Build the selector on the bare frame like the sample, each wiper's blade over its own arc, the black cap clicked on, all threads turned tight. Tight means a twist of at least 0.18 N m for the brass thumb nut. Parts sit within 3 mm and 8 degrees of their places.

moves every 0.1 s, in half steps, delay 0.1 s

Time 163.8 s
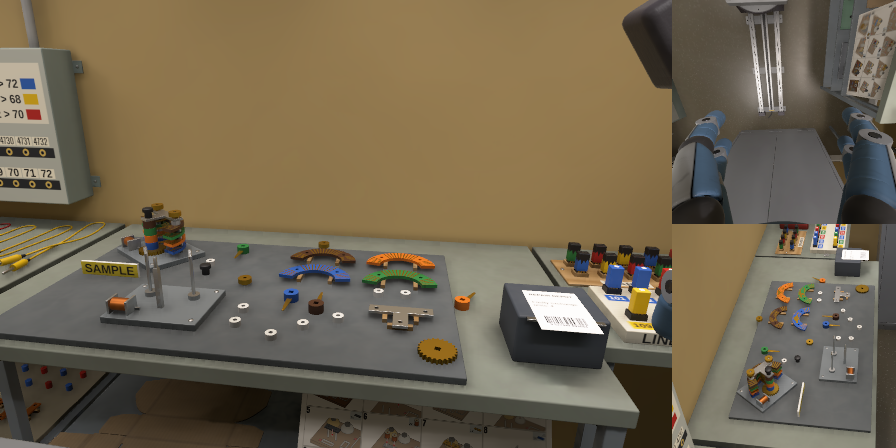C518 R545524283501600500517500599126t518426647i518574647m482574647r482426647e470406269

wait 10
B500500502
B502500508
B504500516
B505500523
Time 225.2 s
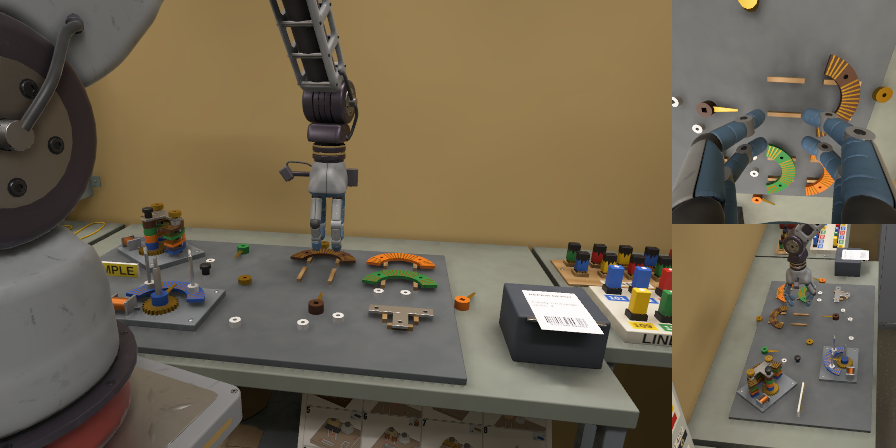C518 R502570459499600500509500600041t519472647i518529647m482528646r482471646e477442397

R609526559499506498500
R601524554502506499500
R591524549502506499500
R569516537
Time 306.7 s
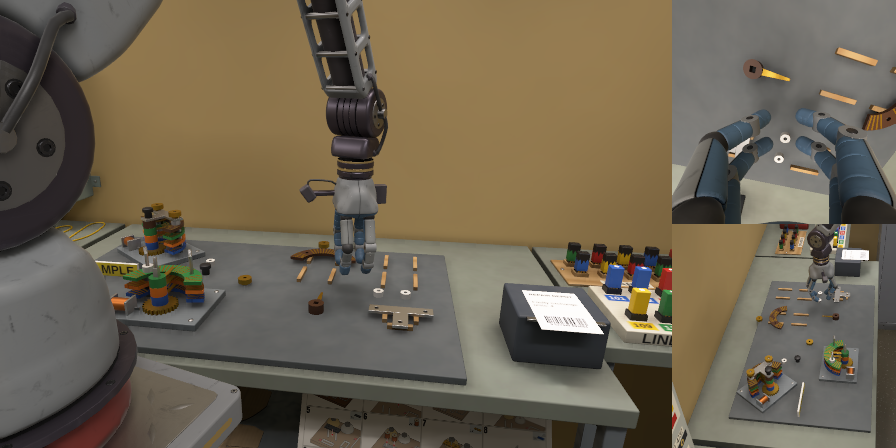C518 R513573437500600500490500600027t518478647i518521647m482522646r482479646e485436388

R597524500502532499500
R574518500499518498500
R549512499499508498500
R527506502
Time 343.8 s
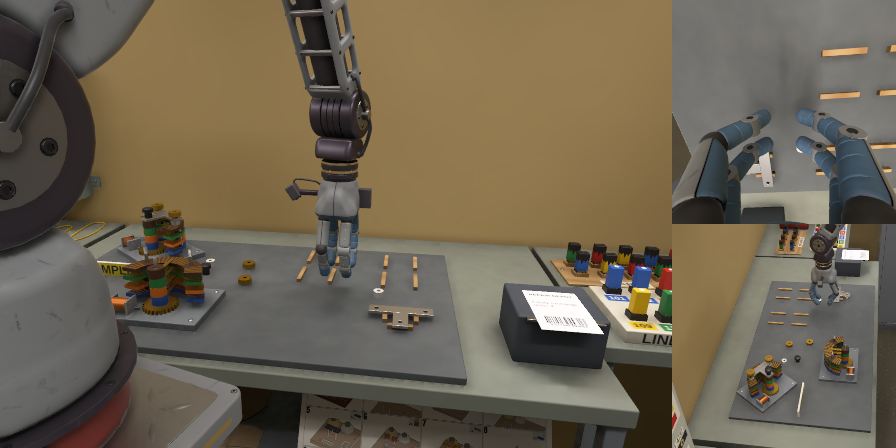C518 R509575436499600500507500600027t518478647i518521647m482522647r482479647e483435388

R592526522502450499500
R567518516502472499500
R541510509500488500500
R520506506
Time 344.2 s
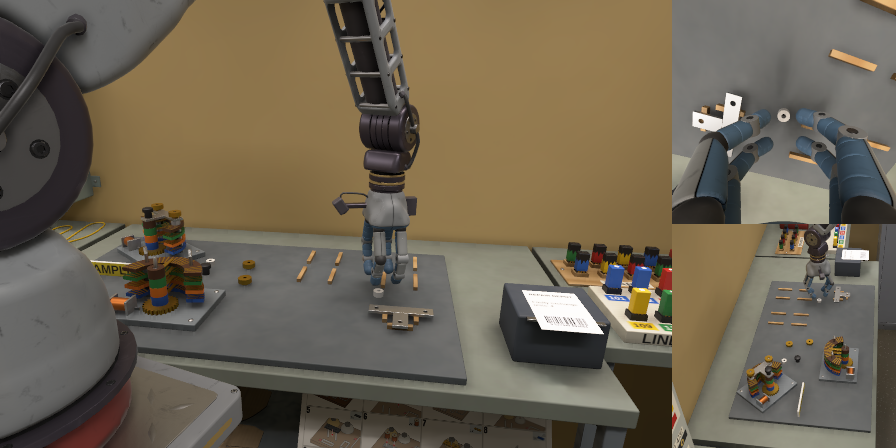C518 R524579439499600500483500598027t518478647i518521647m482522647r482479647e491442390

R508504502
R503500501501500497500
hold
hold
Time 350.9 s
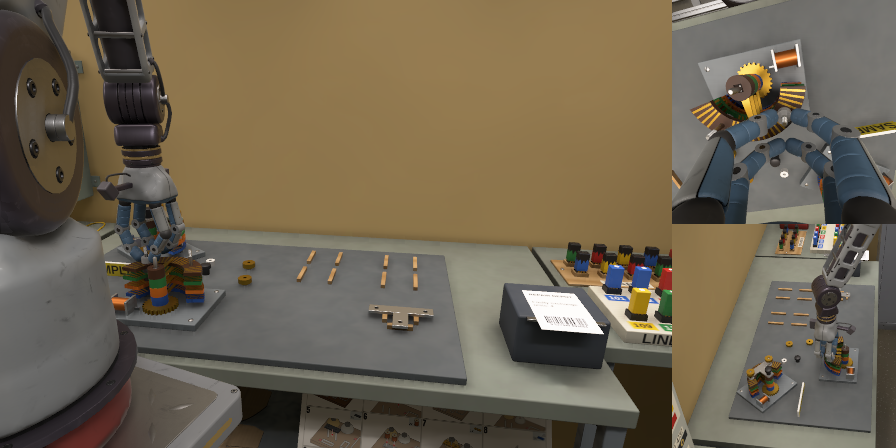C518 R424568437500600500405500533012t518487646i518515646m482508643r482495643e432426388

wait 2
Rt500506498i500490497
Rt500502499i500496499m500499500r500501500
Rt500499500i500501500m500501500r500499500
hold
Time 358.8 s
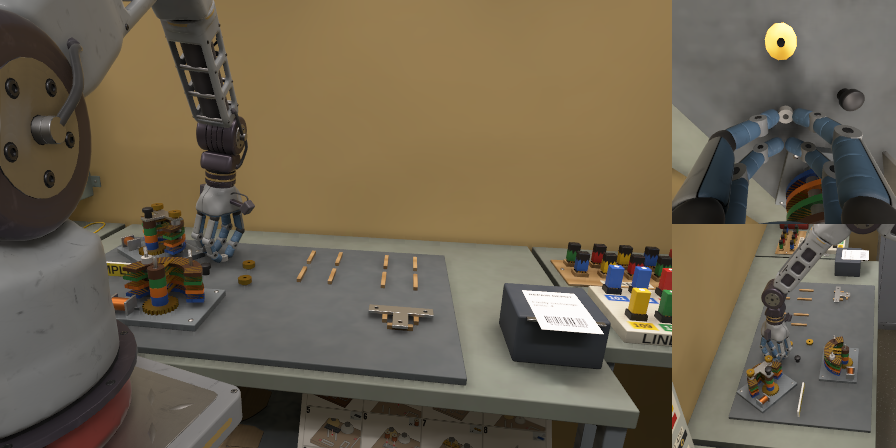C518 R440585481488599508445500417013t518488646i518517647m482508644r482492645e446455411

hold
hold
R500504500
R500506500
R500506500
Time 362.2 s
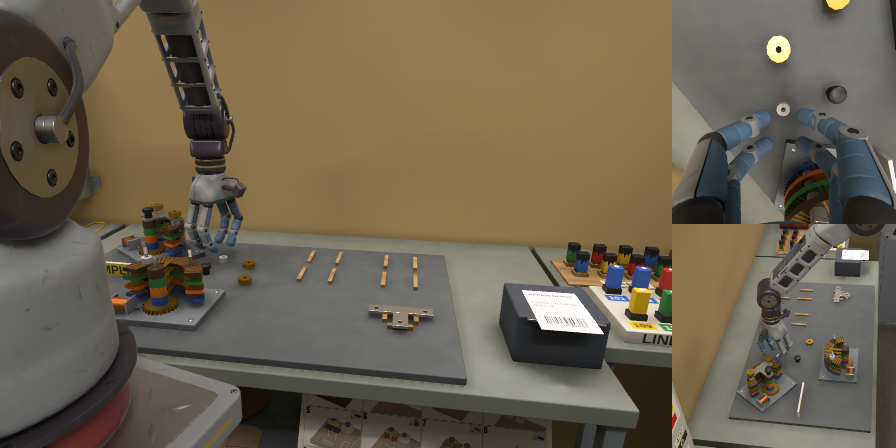C518 R439581481500600500444500417027t518478646i518521646m482521646r482479647e441455411

Rt500508500
R499502498t500504500i500496500m500496500r500504500
Rt500504500i500496500m500496500r500505500
Rt500503501i500496501m500496501r500505500
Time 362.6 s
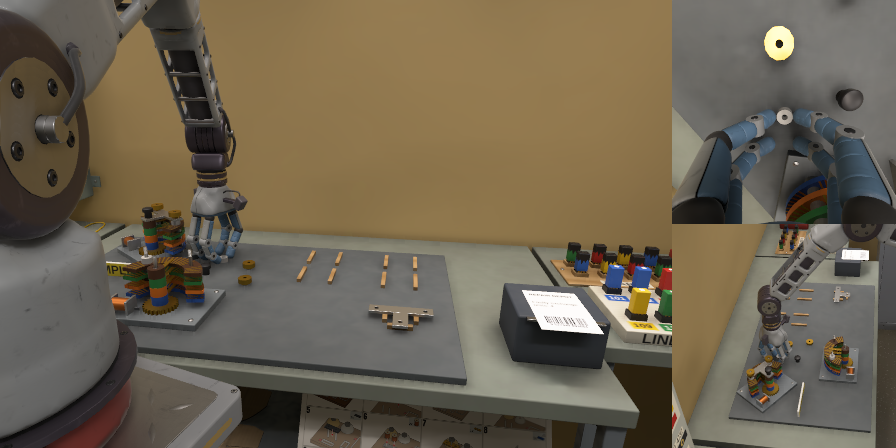C518 R439586481500600500444500417017t518484646i518518646m482517646r482481647e441458413

Ri500496500m500496500r500506499
Rt500502499i500497499m500497499r500505498
Rt500505497i500492496m500493497r500508497
Rt500507496i500490495m500492496r500508496
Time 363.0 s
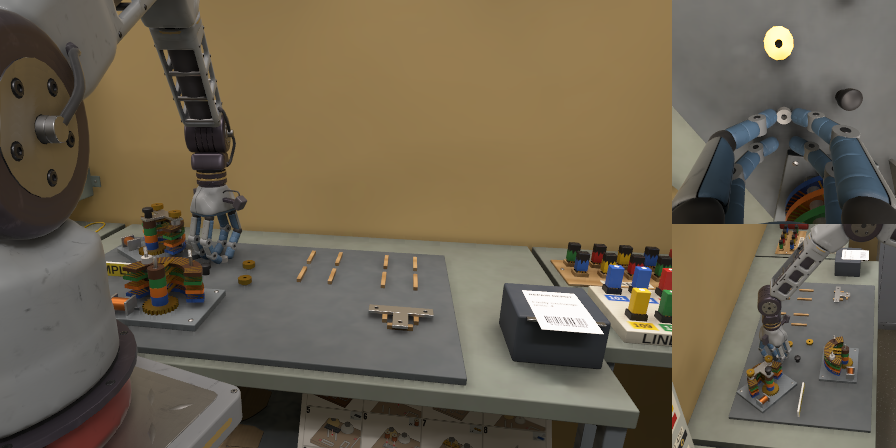C518 R439586481500600501444500417014t518485647i518515647m482513646r482486646e441458413

Rt500509497i500489496m500492497r500509497
Rt500509497
hold
Rr500503499
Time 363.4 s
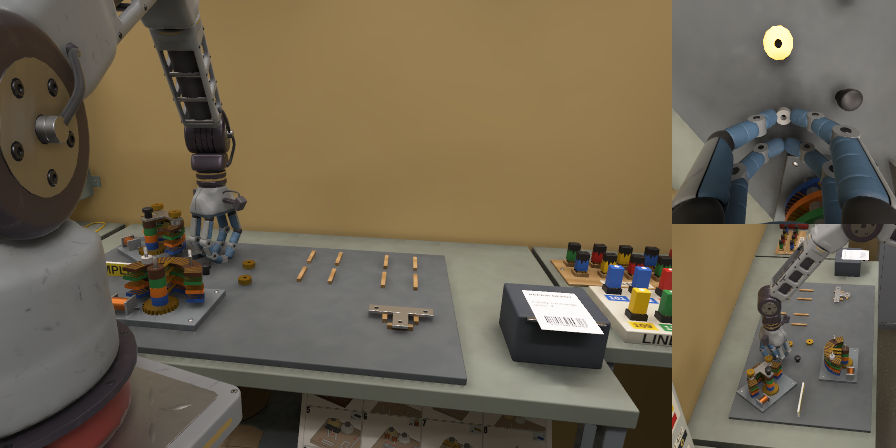C518 R439586481500600500445500417012t518486646i518514646m482506644r482493643e441458413

hold
R500496500
R500470500
R500438500
R500410500
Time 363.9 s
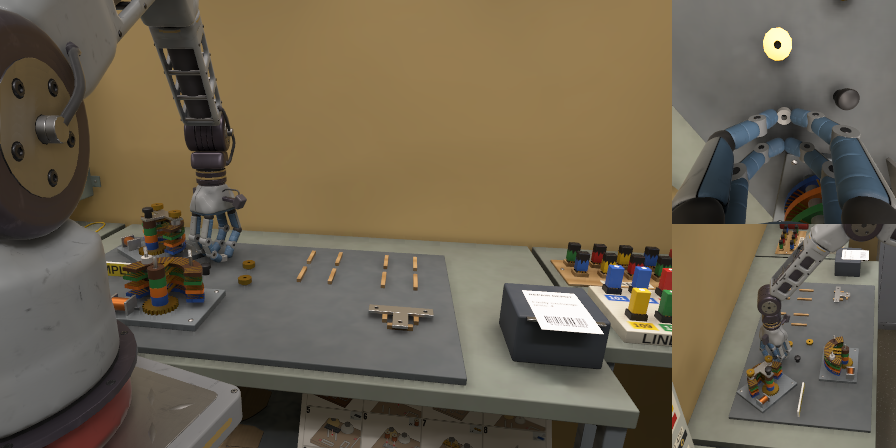C518 R439584481500600500445500417012t518487646i518515646m482507644r482493644e441457412

R501396502
R501400502
R501418497
R500444478497510499500
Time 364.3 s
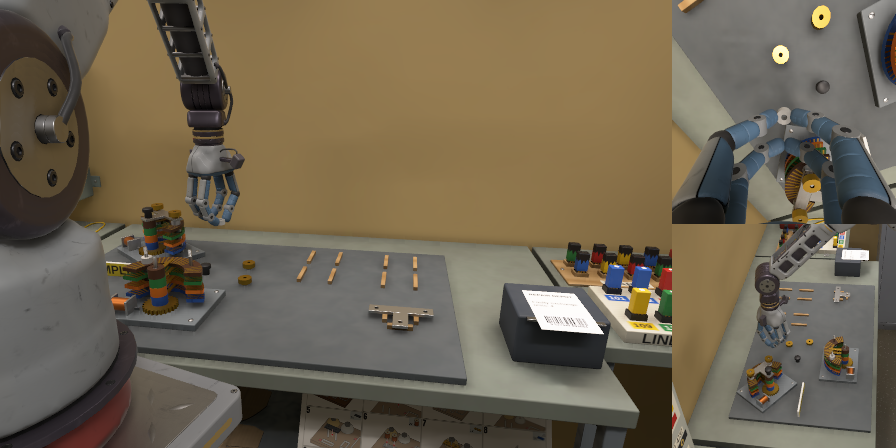C518 R439563481500600501444500417012t518487646i518515646m482507644r482493644e441444405

R503470453499524498500
R505494426500544500500
R505506404500560500500
R506512394500570500500
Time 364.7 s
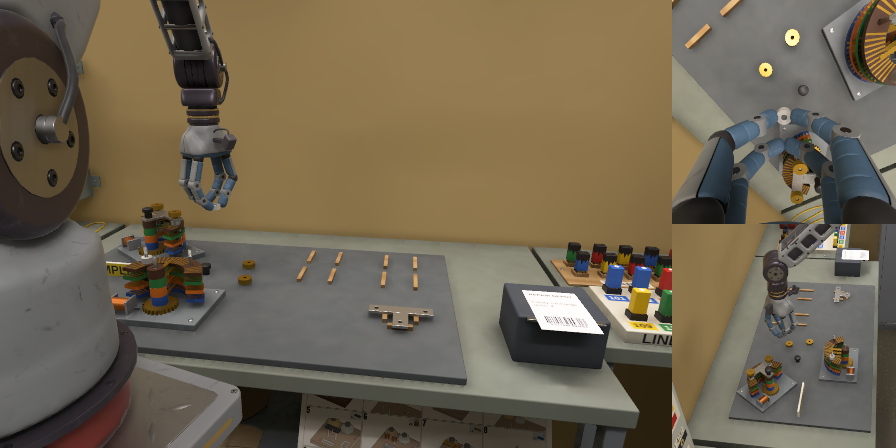C518 R440556468500600500426500433012t518487646i518515646m482507644r482493644e442431395

R506512391500574500500
R507512393499572498500
R506512401497566499500
R504510424498546501500
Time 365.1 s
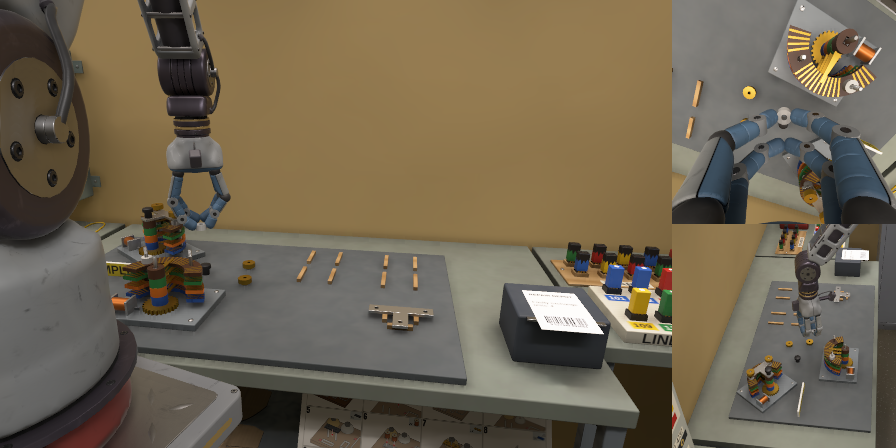C518 R441559445500600501402501480012t518487646i518515646m482507644r482493644e442422385

R504506447498524501500
R502504470499510498500
R501502487500504500500
hold
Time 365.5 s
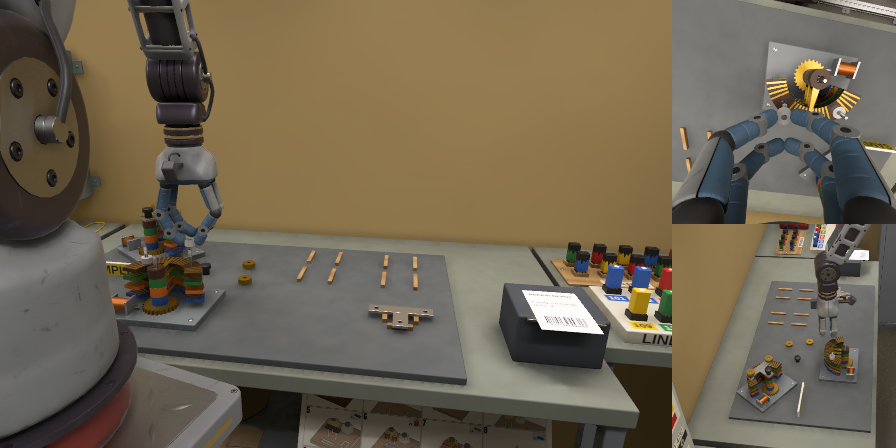C518 R442560435500600500400500497012t518487646i518515646m482507644r482493644e443420382

hold
hold
R500502500
R499504498
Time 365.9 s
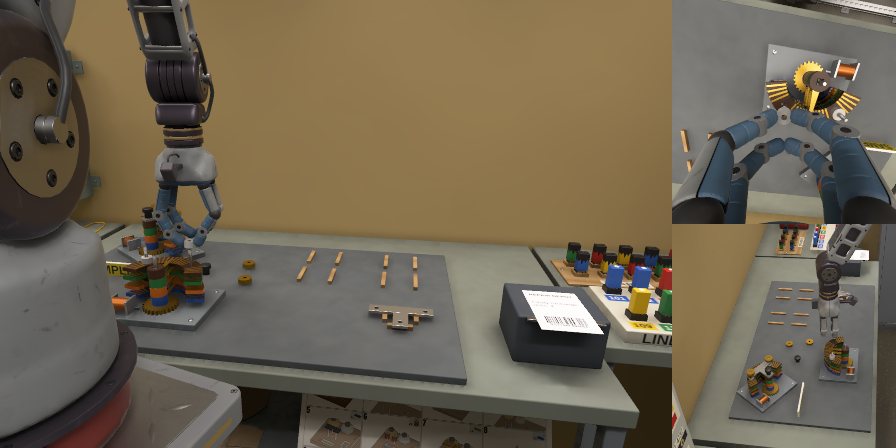C518 R442560435500600500400500498012t518487646i518515646m482507644r482493644e443420382

R499508498
R498510501
R498510501
R500510500
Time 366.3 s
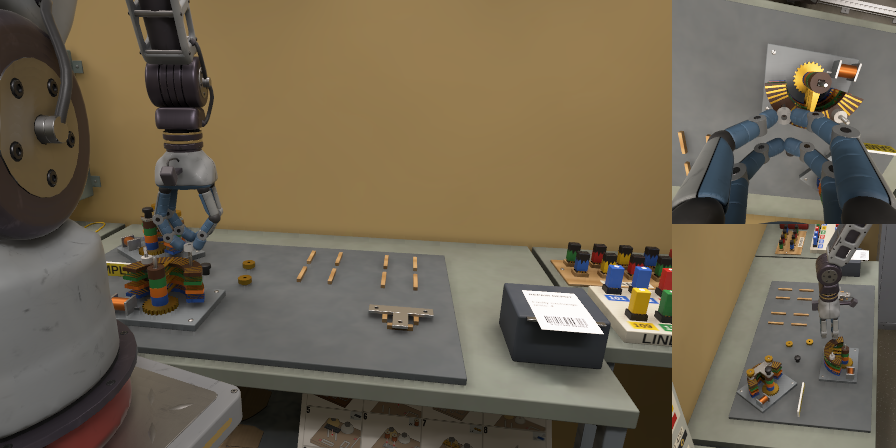C518 R441562435500600500400500498012t518487646i518515646m482507644r482493644e443420383

R500510500
R500512500
R500510500
R500510500
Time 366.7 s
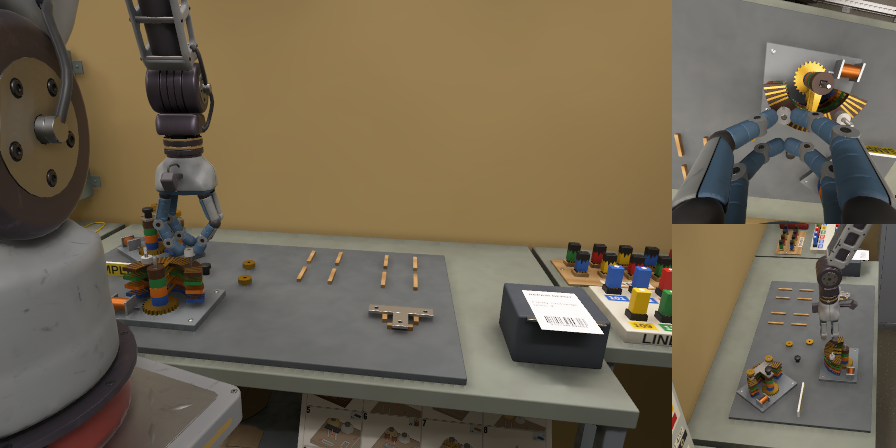C518 R441564435500600500400500498012t518487646i518515646m482507644r482493644e443422385

R500510500
R500512500
R500510500
R500510500
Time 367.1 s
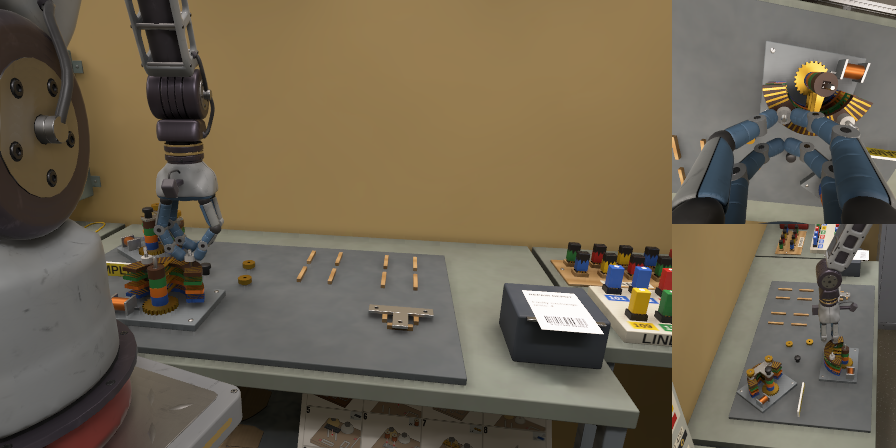C518 R441566435500600500400500498012t518487646i518515646m482507644r482493644e443423386

R500510500
R500510500
R500508500
hold
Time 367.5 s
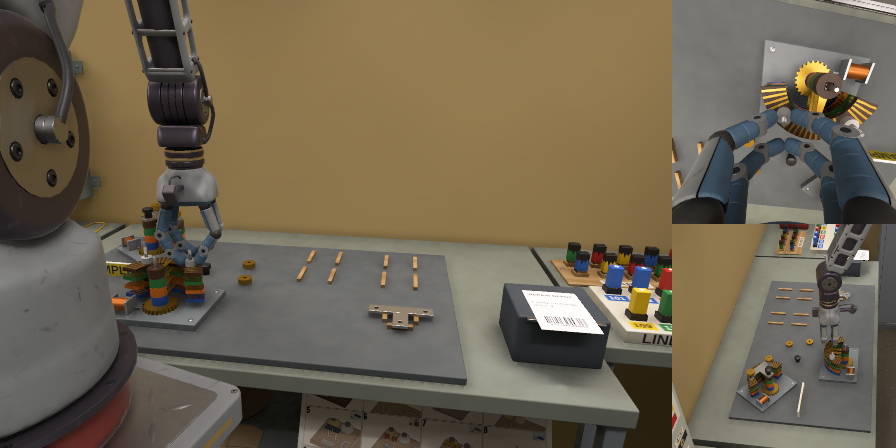C518 R442568435500600500400500498012t518487646i518515646m482507644r482493644e443424387

R500500500
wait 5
Rt500505498i500493498m500498499r500502499
Rt500501500i500499500m500499500r500501500
Rt500499500i500501500m500501500r500499500
hold
Rt500499500i500501500m500501500r500499500
Rt500499500i500501500m500502500r500498500
Rt500496500i500504500m500504500r500496500
Rt500493500i500506500m500509501r500492501
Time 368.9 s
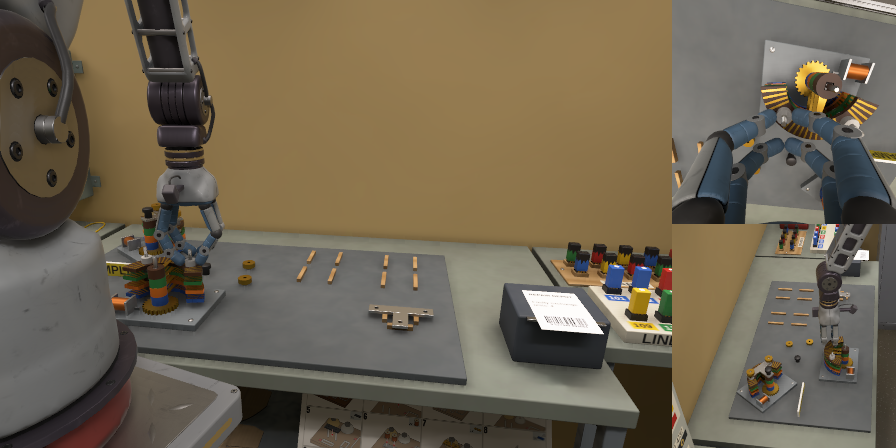C518 R442568435500600500400500498016t518485646i518516646m482508644r482492644e443424387

Rm500509502r500491502
Rt500498500i500505500m500508502r500492502
R500488500t500499500i500505500m500506501r500493501
R500460500t500496500i500509500m500508501r500492501
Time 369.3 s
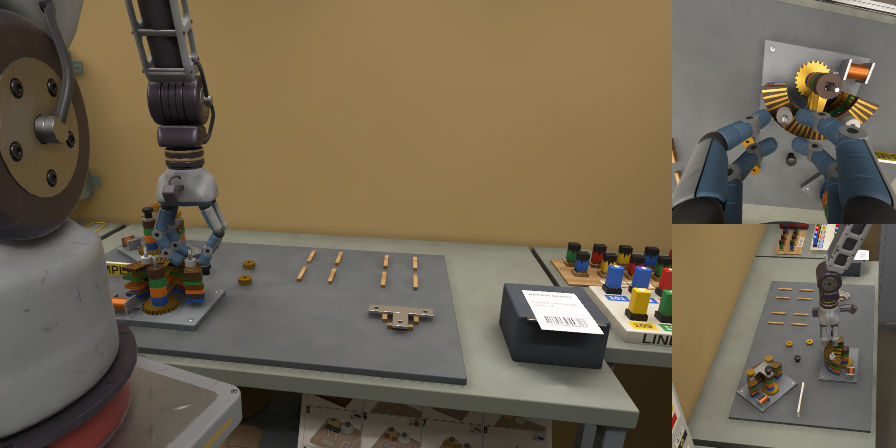C518 R442568435500600500400500498028t518479646i518522646m482518646r482482646e443424387

R509442499t500492500i500508500m500510501r500490501
R529454498t500490500i500509500m500511500r500489500
R556480495499502498500t500489500i500509500m500512500r500488500
R585506488499506498500t500489500i500510500m500512500r500488500
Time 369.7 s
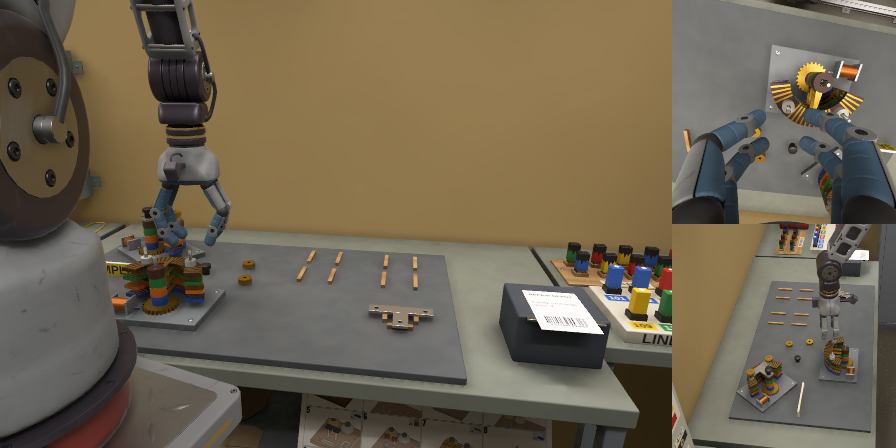C518 R446558434500600500400500498047t518469647i518532646m482529646r482470646e446418380

R607522486500508500500t500489500i500511500m500512500r500488500
R618530484500508500500t500489500i500511500m500512500r500488500
R621532484500508500500t500490500i500512500m500512500r500489500
R621532484500508500500t500490500i500512500m500511500r500489500
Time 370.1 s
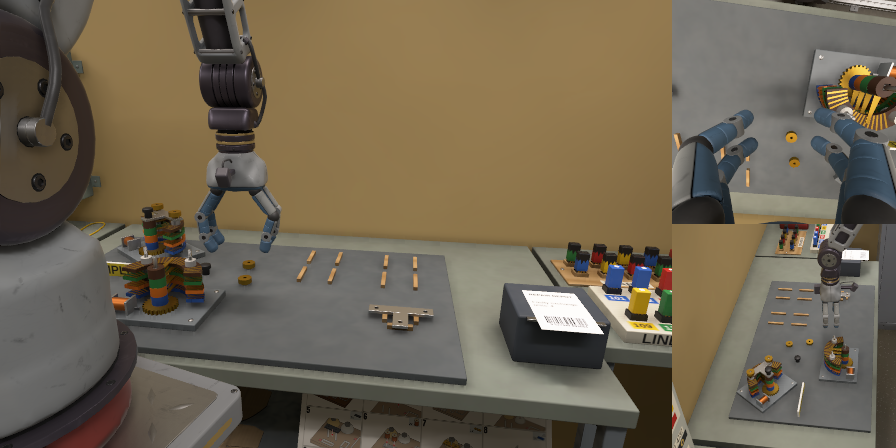C518 R466562431500600500400500503071t518457647i518544646m482542647r482458646e457420382

R622532483500508500500t500489500i500512500m500511500r500489500
R622532486499508498500t500489500i500511500m500511500r500488500
R622532486501508497500t500489500i500511500m500511500r500488500
R621532484501508497500t500492500m500509500r500491500
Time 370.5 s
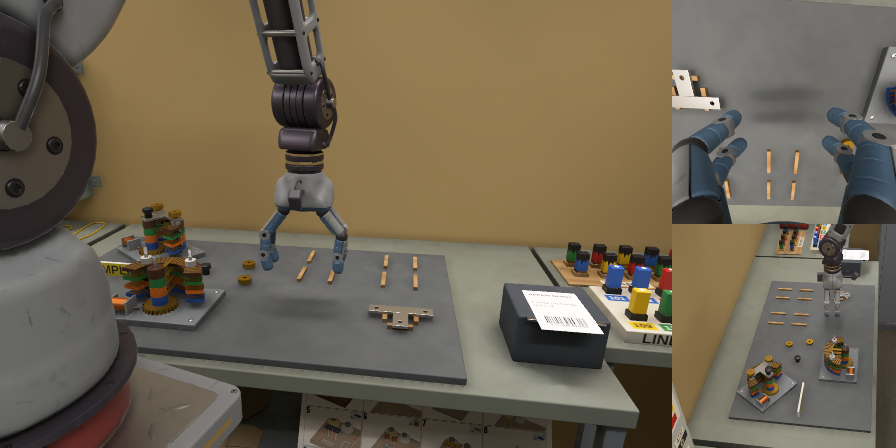C518 R496570427499600500400499510103t518441647i518560647m482558647r482442647e478428384

R618530484500506500500i500503500
R610530486500506500500
R592524488501506497500
R566518491
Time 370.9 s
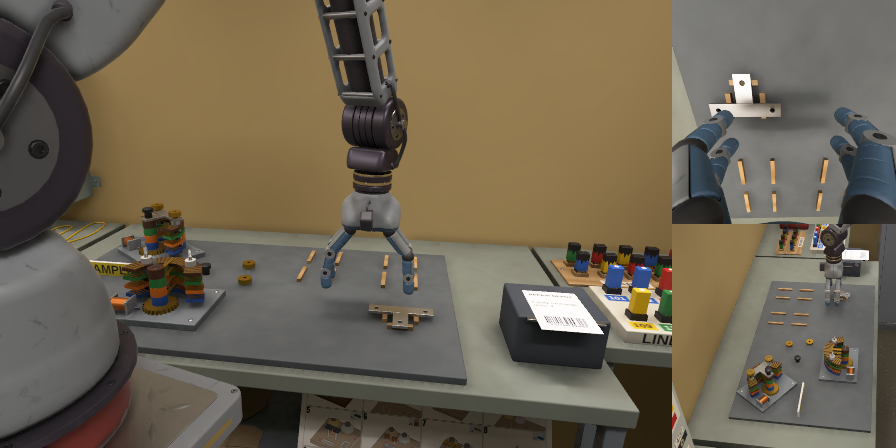C518 R518576424499600500401499514114t518435647i518565647m482565647r482435647e490434383

R542510495
R522506498
R509502499
hold
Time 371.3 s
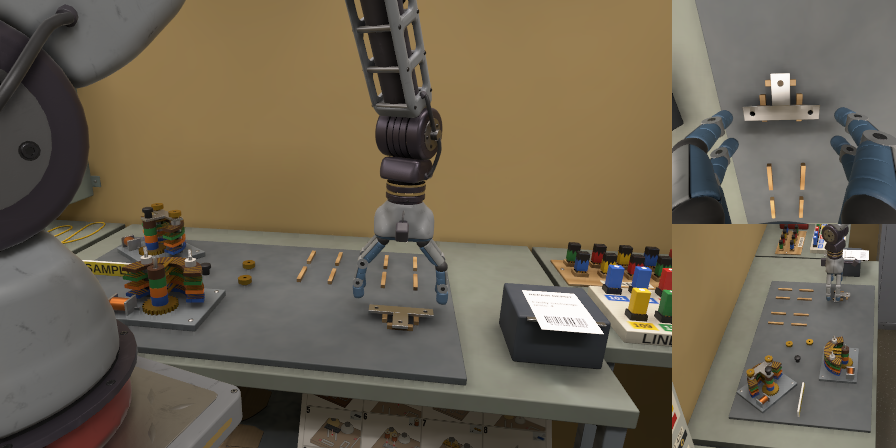C518 R529579423500600500401500515114t518435647i518565647m482565647r482435647e496438382

R500500500
hold
hold
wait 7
R502518499
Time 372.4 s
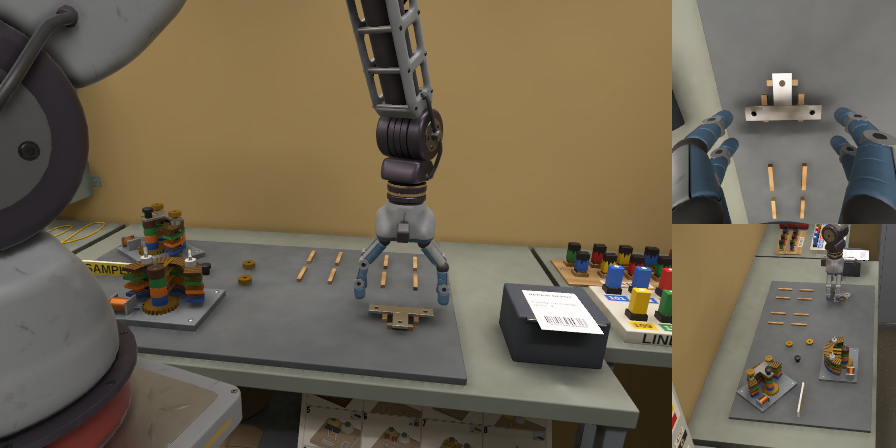C518 R529579423500600500401500515114t518435647i518565647m482565647r482435647e496438382

R502536499
R500538500
R499526498
R500514500500498500500
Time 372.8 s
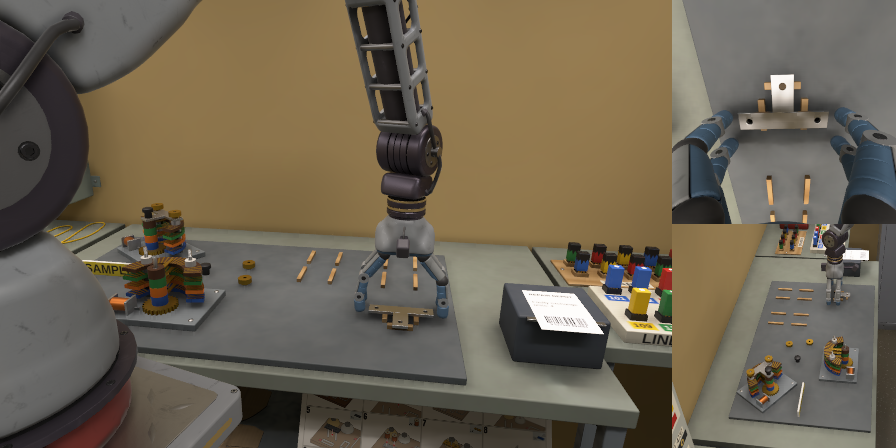C518 R529586423500600500401500515114t518435647i518565647m482565647r482435647e499443385

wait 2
Rt500503500i500499500m500499500r500501500
Rt500506500i500495500m500496500r500505500
Rt500509500i500492500m500492500r500508500
Rt500510500i500490500m500490500r500510500
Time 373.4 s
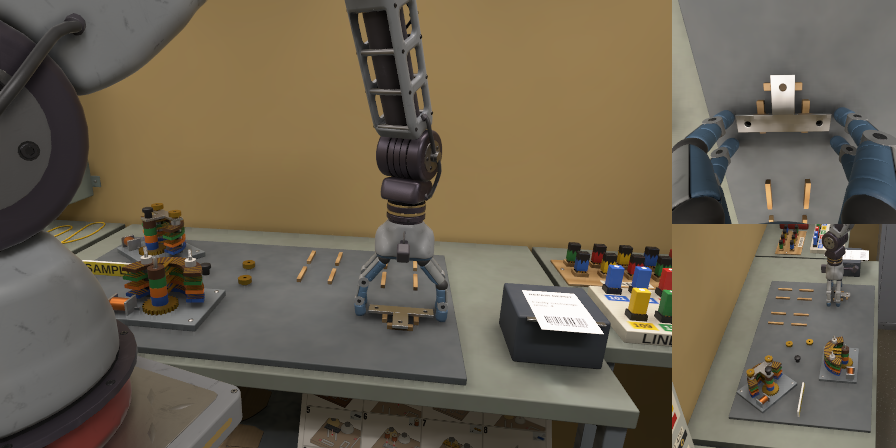C518 R529586423500600500401500515106t518439647i518562647m482562647r482438647e499443385

Rt500506500i500489500m500489500r500511500
Rt500494500i500501500m500489500r500511500
Rm500489500r500512500
Rt500504501i500492501m500498500r500502500
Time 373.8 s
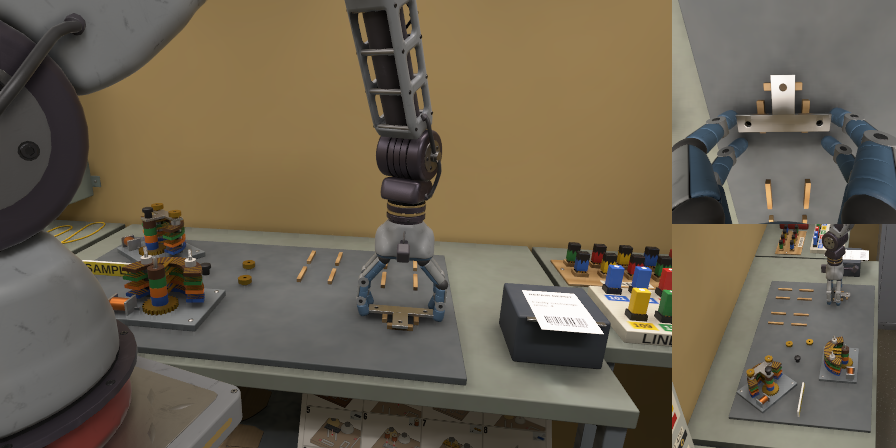C518 R529586423500600500401500515102t518441647i518558646m482552647r482449647e499443385

Rt500516501i500478501m500486500r500514500
Rt500524500i500467499m500476498r500524498
Rt500523500i500467498m500475497r500525497
Rt500526499i500463496m500481496r500519496
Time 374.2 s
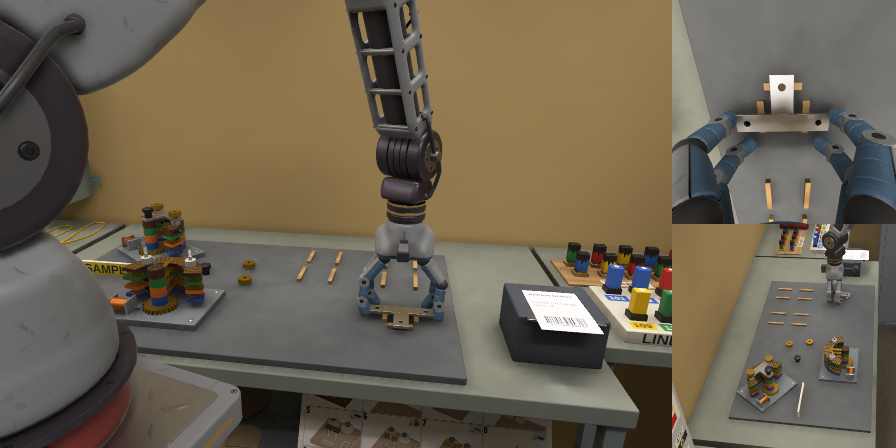C518 R529586423500600500401500515098t518442647i518556647m482537647r482464647e499443385

Rt500525499i500464497m500491498r500509498
Rm500498500r500502500
Rt500520500i500470498m500506502r500494502
R500496500t500513501i500478500m500514503r500486503
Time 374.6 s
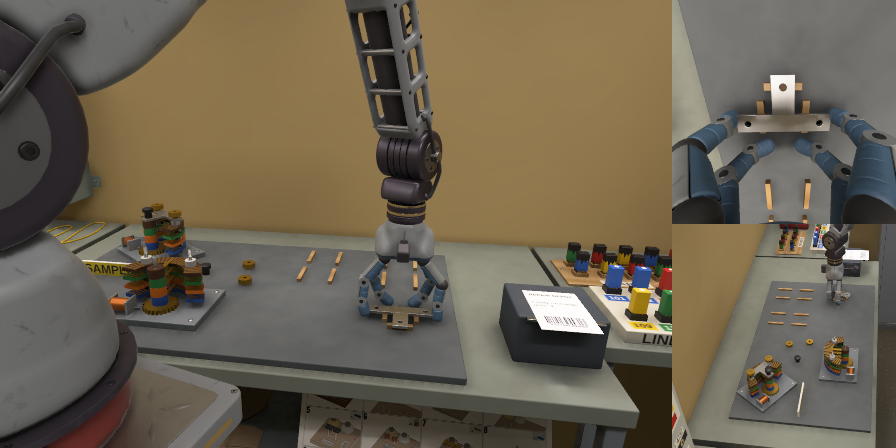C518 R529586423500600500401500515097t518443646i518557646m482520644r482481643e499443385

R500474500t500511500i500482500m500515502r500485502
R498450501t500509500i500483500m500513501r500487501
R481446503t500512501i500479500m500503500r500496500
R458456505t500518501i500470499m500492499r500508499
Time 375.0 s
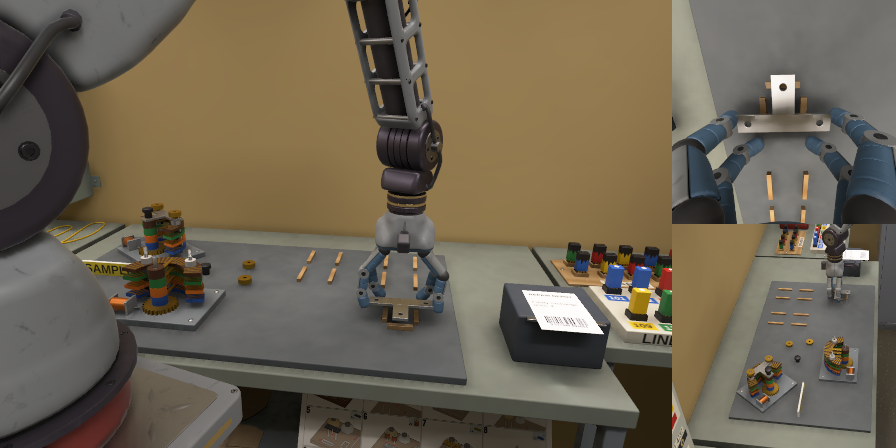C518 R529579423500600500401500515099t518442646i518557646m482536646r482465646e495437382

R427464509t500524500i500463497m500483497r500517497
R400466512t500525500r500515497
R384468515t500524500i500465497m500493498r500507498
R380468513t500519501i500471499m500504501r500496501
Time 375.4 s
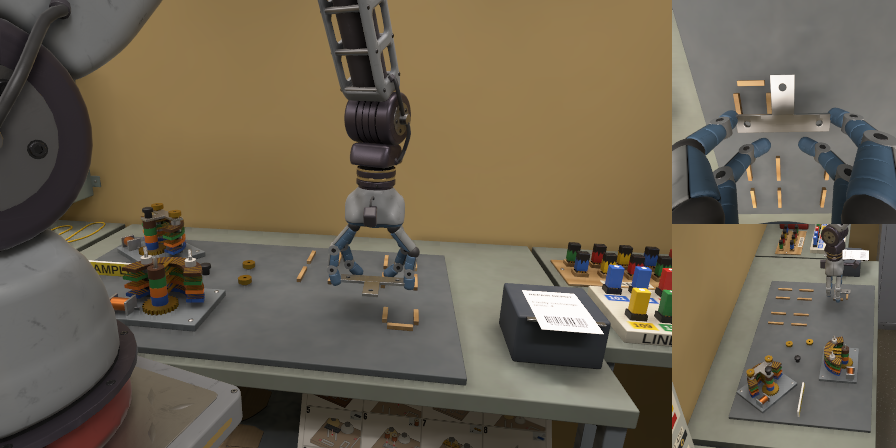C518 R514573425501600500401501515098t518443646i518556646m482522644r482478644e486431382

R378468514t500515501i500477500m500511502r500489502
R377466515t500512502i500481501m500514503r500486503
R377466515t500510501i500484501m500512502r500488502
R377468512t500513501i500481501m500505501r500495501
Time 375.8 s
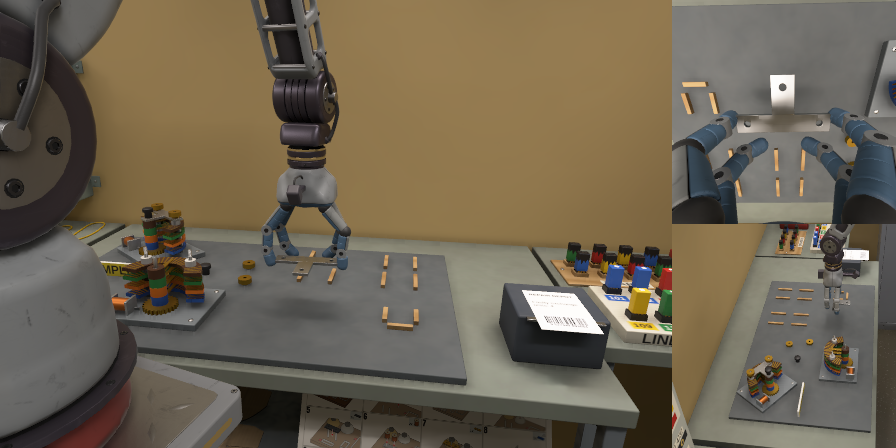C518 R484565428501600500401501515099t518442646i518557646m482532646r482468646e465421381

R377470515t500518501i500472500m500494499r500506499
R377474515t500524500i500464497m500484496r500516496
R377482515t500525500i500463497m500485497r500515497
R379488516t500524500i500465497m500492498r500508498
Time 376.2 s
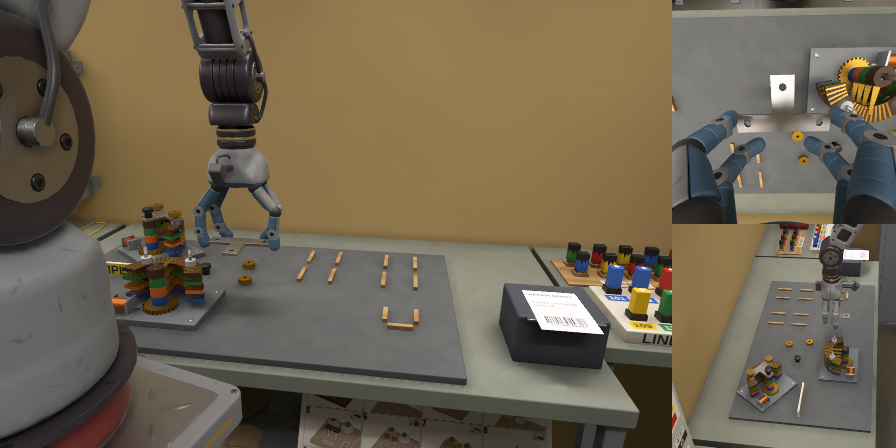C518 R460559431501600500401501515098t518443646i518557646m482528645r482472645e453418379

R393494514t500520500i500470499m500502501r500498501
R412500511t500516501i500475500m500510502r500490502
R442512506t500513501i500480501m500513503r500487503
R469520503t500511501i500483501m500513502r500487502
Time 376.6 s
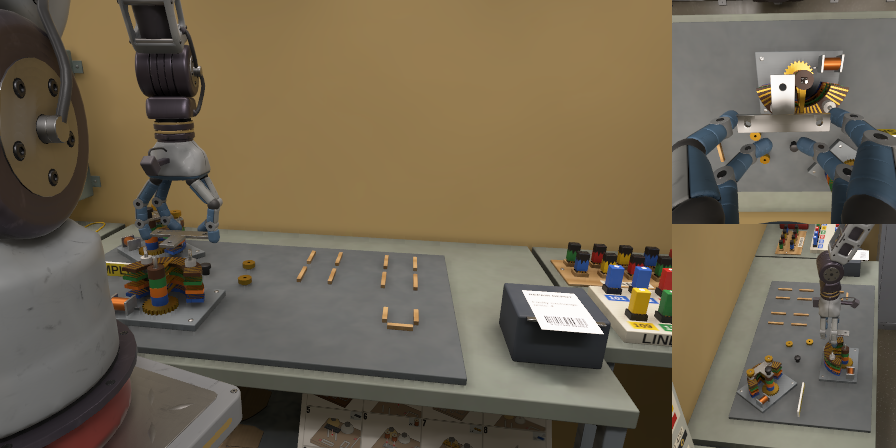C518 R435558434500600500401500515098t518443646i518557646m482527645r482474645e439419380

R485518503t500512501i500481501m500506501r500494501
R493510500t500516501i500473499m500496499r500504499
R498502501t500523500i500464497m500485497r500515497
Rt500524500i500462497m500485497r500515497
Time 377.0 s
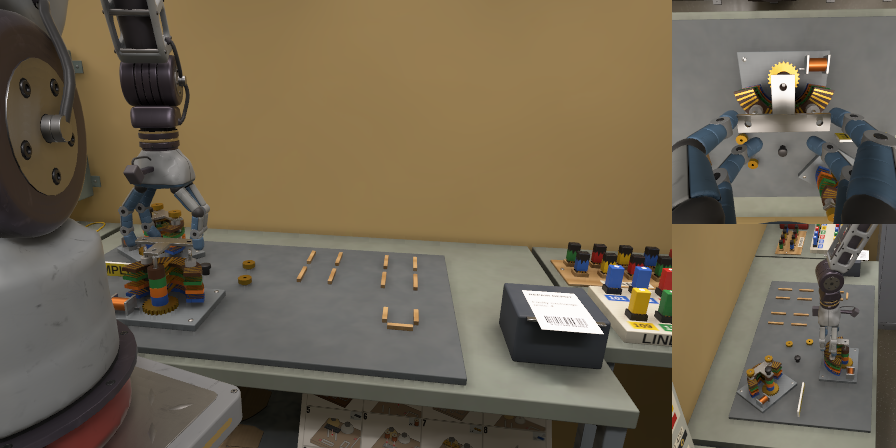C518 R432561435500600500401500515098t518443646i518557646m482534646r482466646e437420382

Ri500465498m500491498r500509498
Rt500520501i500470499m500502501r500498501
Rt500514501i500478500m500512502r500488502
R502502499496500500500t500511501i500482501m500515503r500485503
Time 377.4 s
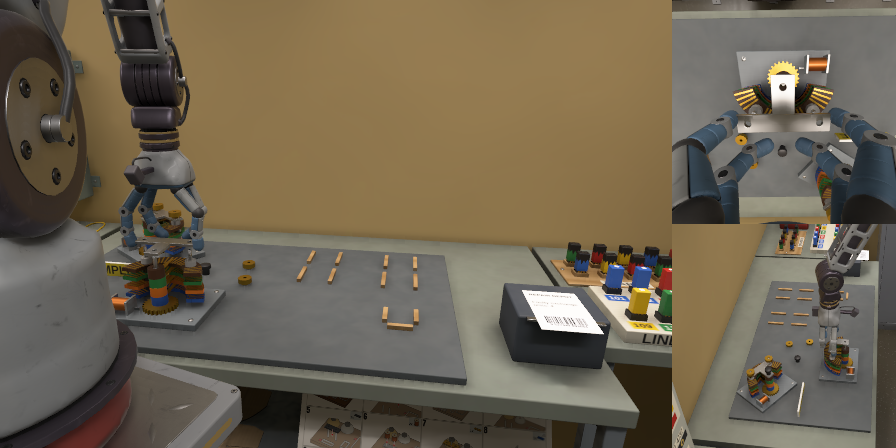C518 R432561435500600500401500515098t518443646i518557646m482521644r482479644e438421382

R500506500494500502500t500510501i500484501m500514502r500486502
R500508500492500503500t500512501i500481500m500505500r500495500
R502508499492500503500t500517501i500473500m500494499r500506499
R500508500t500524500i500463497m500483496r500517496
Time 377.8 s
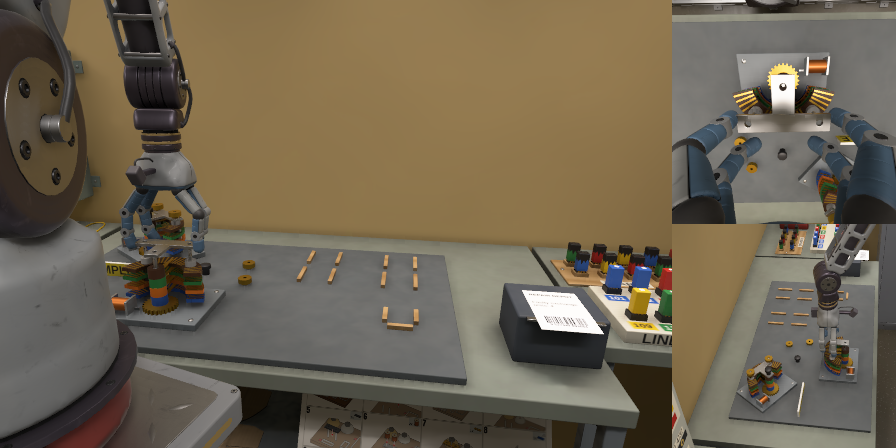C518 R432562435499600496401499515099t518443646i518557646m482537647r482464647e438422384

R500508500m500484497r500516497
R500510500i500464497m500491498r500509498
R500512500t500520501i500469499m500502501r500498501
R500510500t500516501i500475500m500510502r500490502
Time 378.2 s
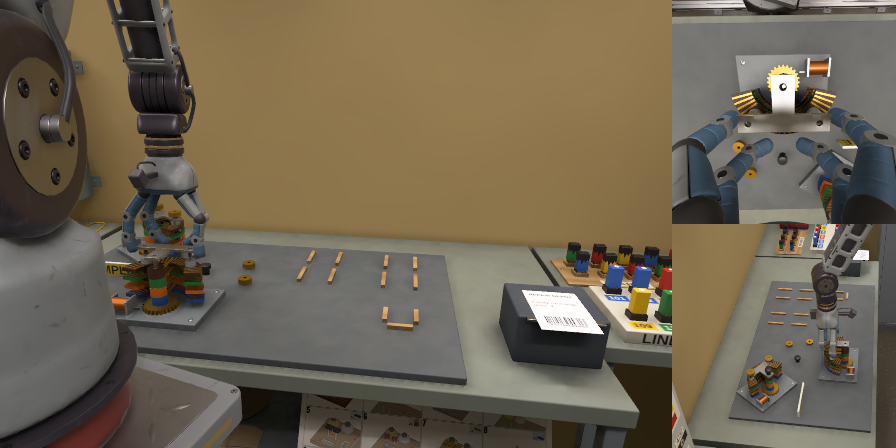C518 R432564435498600494401499515098t518443646i518557646m482521644r482480643e438423386

R500510500t500513501i500480501m500513503r500487503
R500510500t500511501i500483501m500513502r500487502
R500510500t500512501i500481501m500506501r500494501
R500510500t500516501i500473499m500496499r500504499
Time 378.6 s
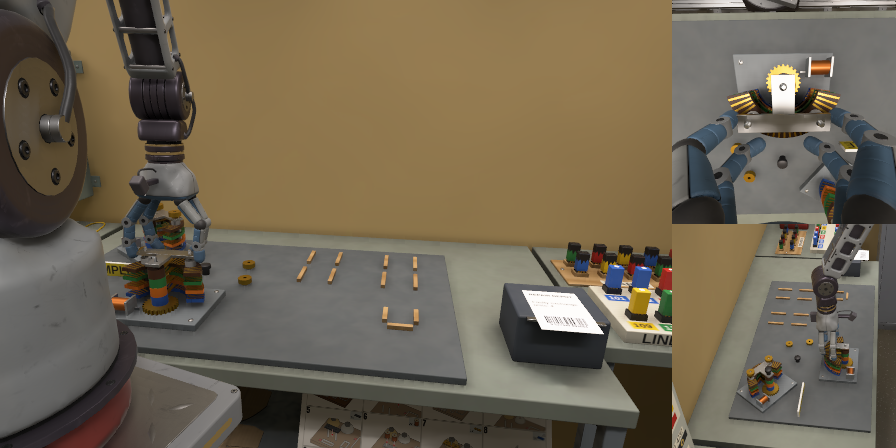C518 R432567435498600494401499515099t518443646i518558646m482533647r482468646e438425388

R500510500t500523500i500464497m500485497r500515497
Rt500524500i500463497m500485497r500515497
R500500500i500465498m500491498r500509498
Rt500522500i500467498m500499500r500501500
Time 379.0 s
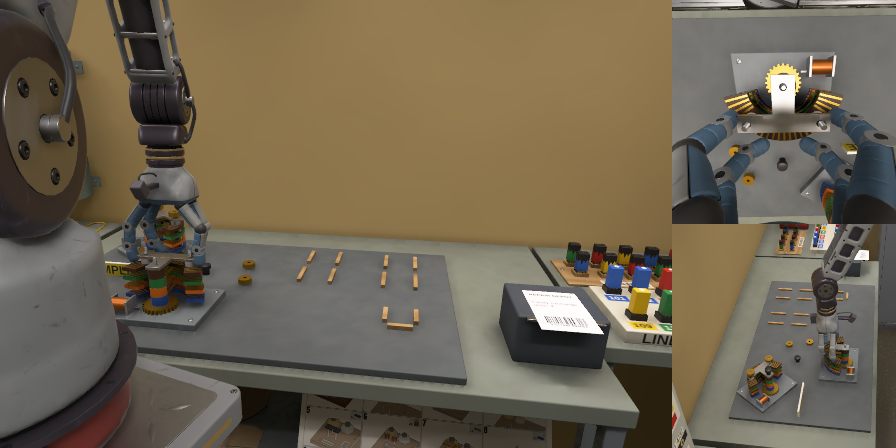C518 R432568435498600494401499515098t518443646i518557646m482523644r482477644e438426389

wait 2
R500500500
hold
Rt500516501i500475500
Rt500505501i500492501
Rt500499500i500501500
Rm500501500r500499500
Rm500502500r500498500
Rt500499500i500500501m500502500r500498500
Rt500497500i500502500m500504500r500496500
Rt500496500i500506500m500510501r500490501
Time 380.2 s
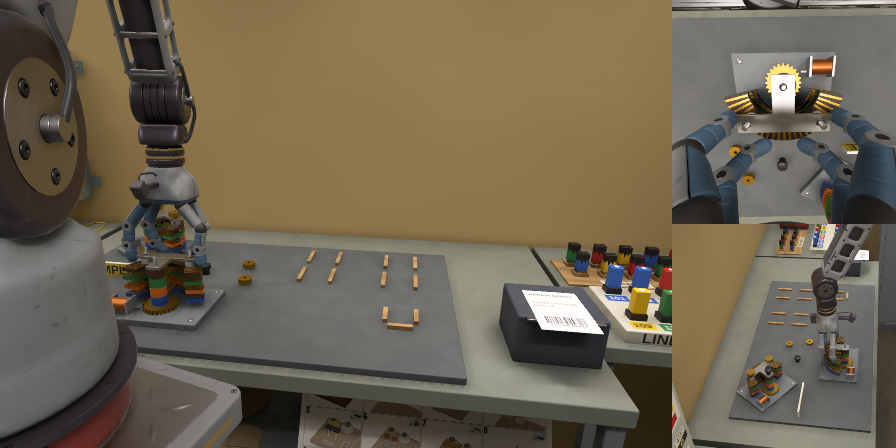C518 R432568435498600494401499515103t518441646i518560646m482524644r482477644e438426389

Rt500496500i500508500m500517502r500483502
Rt500496500i500509500m500522502r500477502
Rt500493500i500509500m500524501r500475501
Rt500493500m500523500r500477500
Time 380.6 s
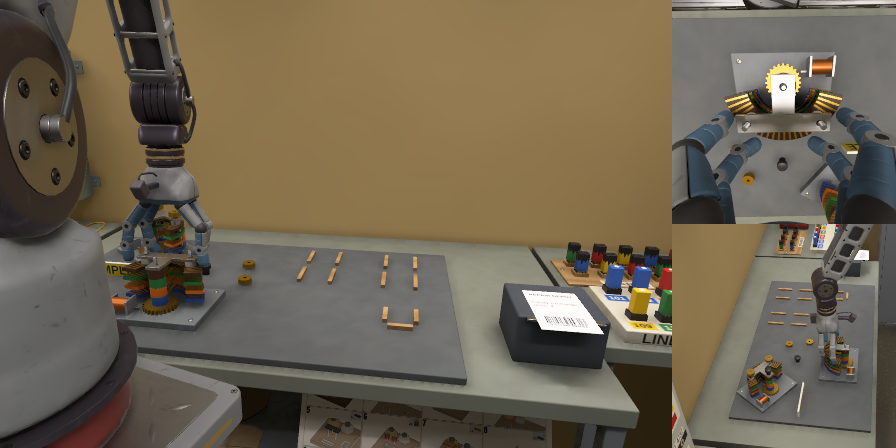C518 R432568435498600494401499515119t518435646i518569646m482544647r482456647e438426389

Rt500497501
Rt500501501i500500501
R500496500t500511501i500496501m500498500r500503500
R500468500t500516500i500493501m500493500r500508500
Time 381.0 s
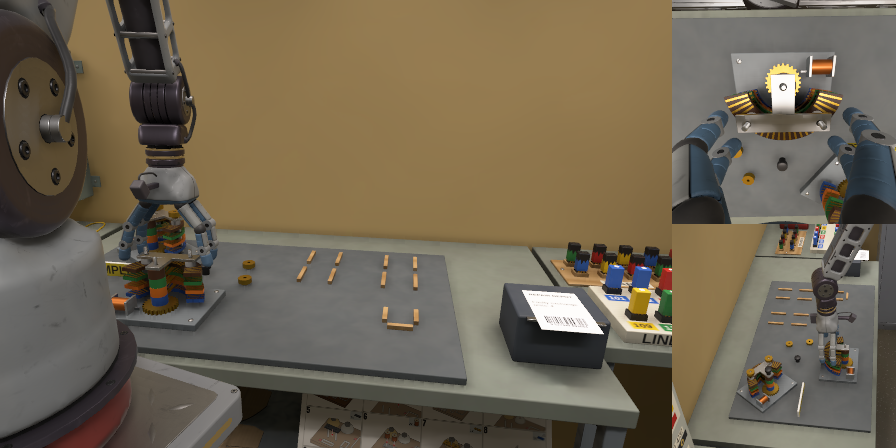C518 R432568435498600494401499515126t518431647i518574646m482562647r482438647e438426388

R503444501t500514500i500490500m500490500r500511500
R518448513i500490500m500489500r500511500
R536472527502500499500t500503500i500490499m500489500r500511500
R555496541t500503500i500490500m500488500r500511500
